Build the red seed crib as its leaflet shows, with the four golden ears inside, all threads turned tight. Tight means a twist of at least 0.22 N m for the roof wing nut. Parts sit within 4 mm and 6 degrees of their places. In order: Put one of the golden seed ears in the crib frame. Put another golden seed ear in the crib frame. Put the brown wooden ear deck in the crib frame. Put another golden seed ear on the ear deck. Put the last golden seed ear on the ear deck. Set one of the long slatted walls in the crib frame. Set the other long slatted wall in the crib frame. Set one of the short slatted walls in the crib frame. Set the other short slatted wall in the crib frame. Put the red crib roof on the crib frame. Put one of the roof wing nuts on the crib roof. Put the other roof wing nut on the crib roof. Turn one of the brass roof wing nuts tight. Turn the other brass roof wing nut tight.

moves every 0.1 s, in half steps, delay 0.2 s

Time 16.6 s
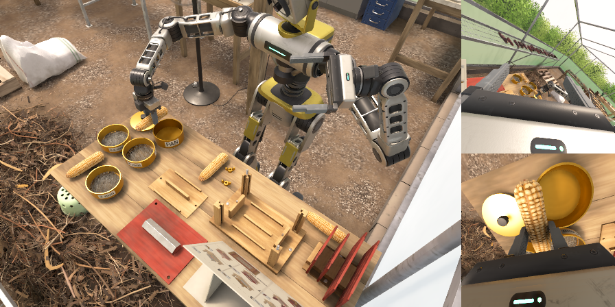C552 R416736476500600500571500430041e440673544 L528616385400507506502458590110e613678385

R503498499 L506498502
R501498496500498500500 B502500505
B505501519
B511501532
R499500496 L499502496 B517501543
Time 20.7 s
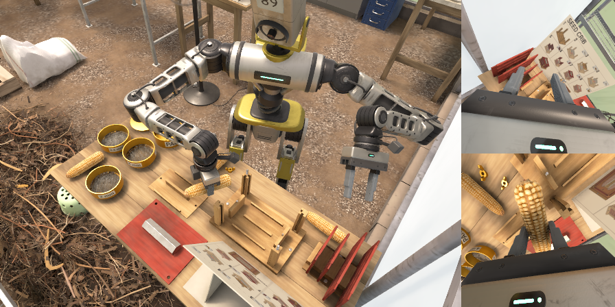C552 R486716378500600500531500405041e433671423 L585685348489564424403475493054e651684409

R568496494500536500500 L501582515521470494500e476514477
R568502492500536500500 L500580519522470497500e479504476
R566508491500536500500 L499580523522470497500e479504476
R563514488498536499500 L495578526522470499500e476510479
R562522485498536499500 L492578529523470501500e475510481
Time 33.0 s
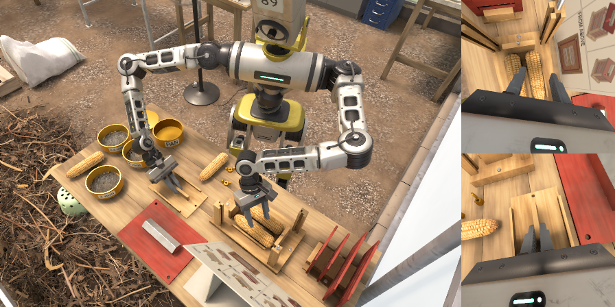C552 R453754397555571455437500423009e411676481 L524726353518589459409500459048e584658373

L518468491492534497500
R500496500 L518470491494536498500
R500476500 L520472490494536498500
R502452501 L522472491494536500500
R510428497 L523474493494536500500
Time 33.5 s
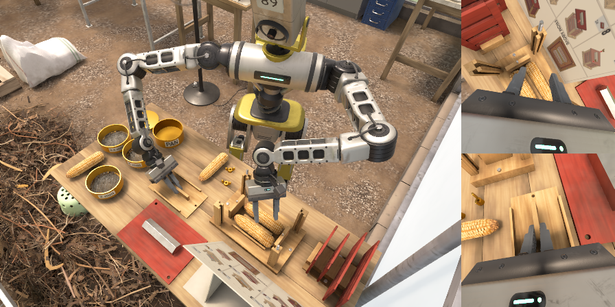C552 R453752397555571455437500423009e411674482 L529717350504586449400500492048e597651374

R520410492 L525474496494536500500
R532402488 L527476496493536502500
R542404483 L527478496493534502500
R552410478 L528480499495534502500
R562416473 L529482502495536502500e572492531
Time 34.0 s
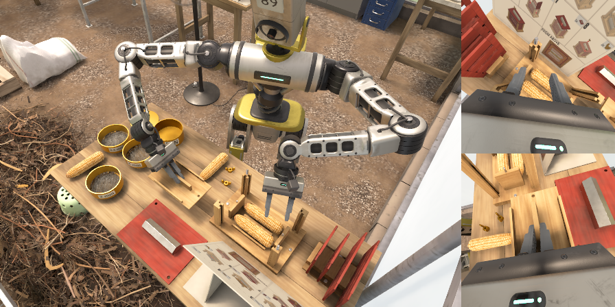C552 R460728394554571455437500423009e410666485 L536710349485582446404500527048e615647378

R570424469 L530484504493536502500
R576432465e501516437 L527484507493536502500
R583444461 L528486510495536502500
R588456458 L530486510496536505500
R591468455 L529486514496536505500
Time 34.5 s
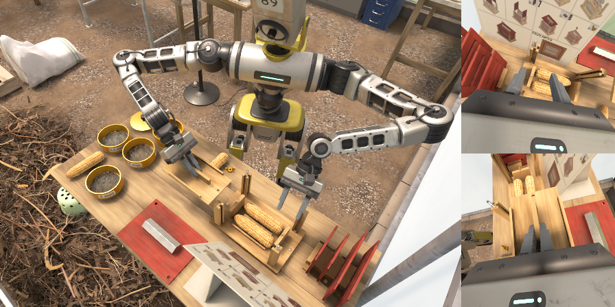C552 R479708385554571455437500423009e410670470 L544705351464579450419500558048e634647388

R594480454 L528486516494536504500
R595494452 L528488518494536504500
R595504452 L528488522496536505500
R593516451 L526488524496536505500
R590528453e561522420 L525490526496536505500
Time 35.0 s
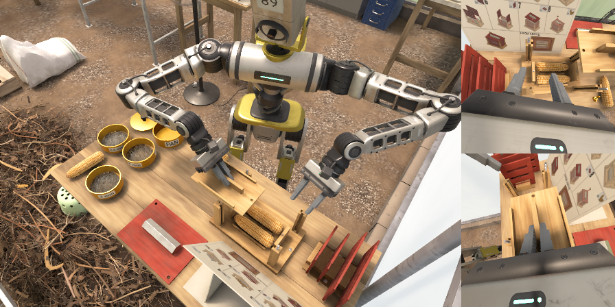C552 R506704372555571455437500423009e421678441 L552701356445575462443500582048e650651402

R580540458 L523490525496536505500
R567546466 L521490524499532504500
R544548477 L514494520499524502500
R521546488 L508496513499516502500
R506554496 L504498506499508502500
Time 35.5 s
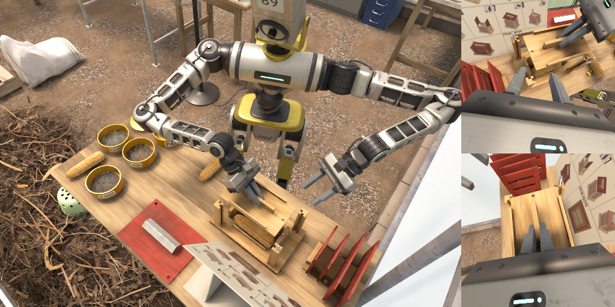C552 R526714361555571455437500423009e436685425 L559699362433571479470500595048e657655411

R500560500
R497554501 L500500500
R497540501
R498522499
R500506500
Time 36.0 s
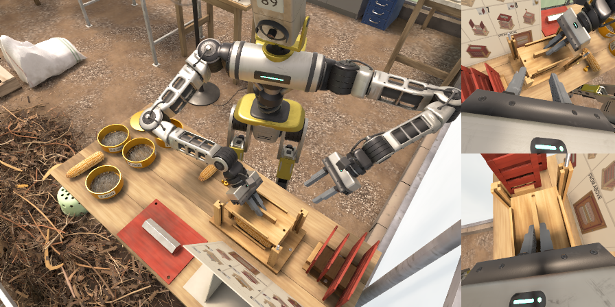C552 R527728361555570455437500423009e438692427 L559698363432570481473500596048e657655412

hold
hold
R500508500
R503518499
R503520499
R500516500
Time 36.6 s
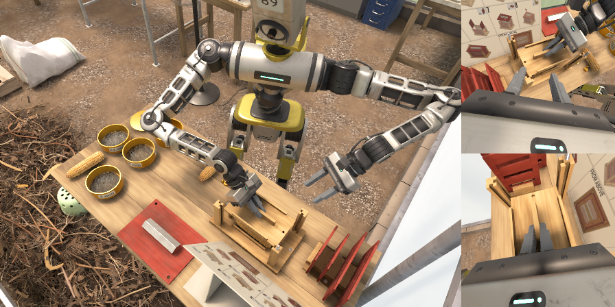C552 R527730361555571455437500423009e438694428 L559698363432571481473500596048e657655412

R499512502
R500510500
R500506500
hold
hold
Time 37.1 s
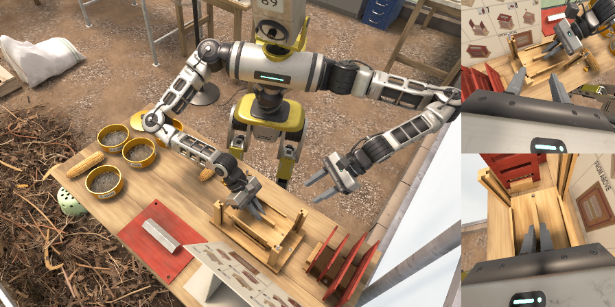C552 R527734360555570455437500423009e439695428 L559698363432571481473500596048e657655412

hold
R500502500500500500516
hold
hold
hold
hold
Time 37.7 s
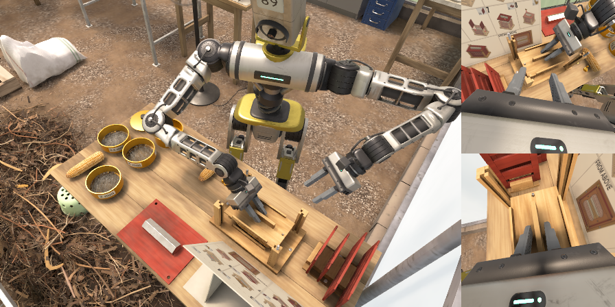C552 R527734361555570455437500423025e439695428 L559698363432571481473500596048e657655412

hold
R500478500
R498458499500502500500 L497500503
R494446498500508500500e491474490 L485502514501496496500
R485442499500514500500 L468504525503494491500
R464436500500522500500 L448506539505490487500e466470452
R443434500500528500500 L432508551506486483500e449454434
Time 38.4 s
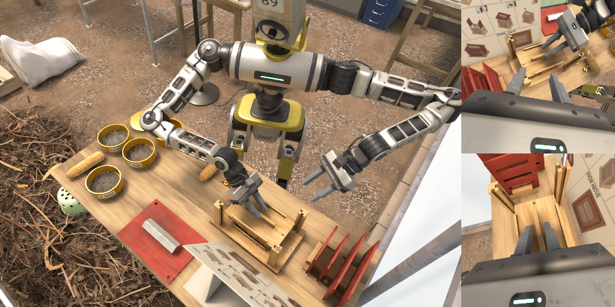C552 R525723360552570452432500427025e437690427 L556699366435573480471500596048e655654409

R425438502500532500500 L426508557506484481500
R412446504500534500500 L424508561508482482506
R406456504500534500500 L425508563508482482500
R401464504500534500500 L425510563511482480500
R397472505500534500500e460470550 L425514565511482480500e356452438
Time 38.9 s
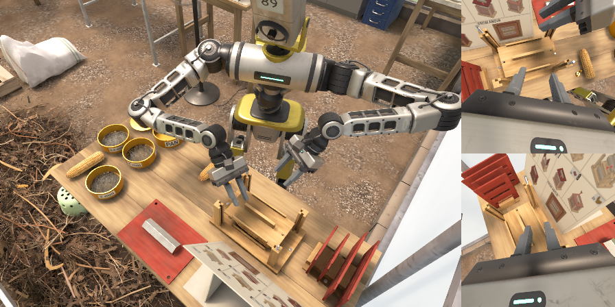C552 R504707361535570438413500450025e426684435 L536701382452585477457501591054e633640388

R397478505502534501500 L427518566512482483500e350462457
R396482507500534500500 L429524566512482483500e351478472
R396488509500534500500 L431530567512484483500e355494486
R394492508500534500500 L431536565512484483500e361506499
R392494505500534500500 L432540561514484484500e370516510
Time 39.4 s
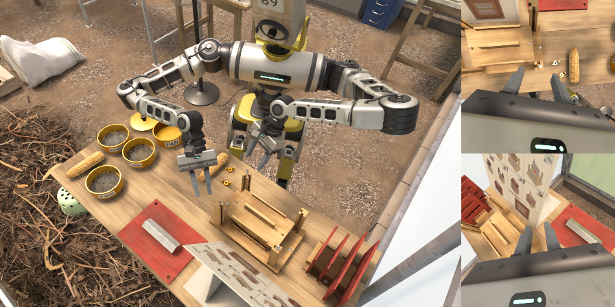C552 R475701363513570430402500481025e416677450 L516707400472594480443500582054e591633378

R392494507500534500500 L433548560514484484500
R394494508500534500500 L434554556513484486500
R402494509502532501500 L437558555515484486500
R413492506502528501500 L440562551515484486500
R435494505499522502500 L445562544513486487500
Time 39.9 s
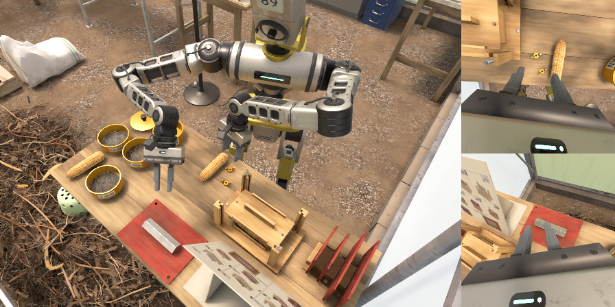C552 R446699366491571430401501514025e412672463 L497721416490599490430500572054e559642383

R458494505499514502500 L450556536512488489500
R480496502500506500500 L464542526511490493500
L477528518508494496500
L489514507503496499500
hold
